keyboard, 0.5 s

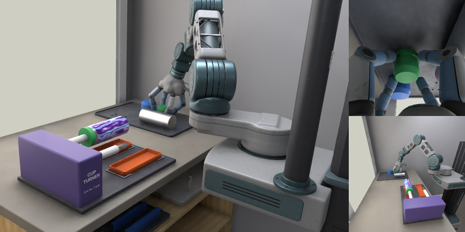R -21 424 1415, -28 94 19, -95 -24 -20, 64, tips 0 -41 157, 42 0 157, 0 42 157, -42 0 157. Base. Camera 467, 2 30 95, 100 -6 0

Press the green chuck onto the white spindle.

> f3 x17 thumb 0 8 0 index -7 0 0 middle 0 -7 0 ring 8 0 0
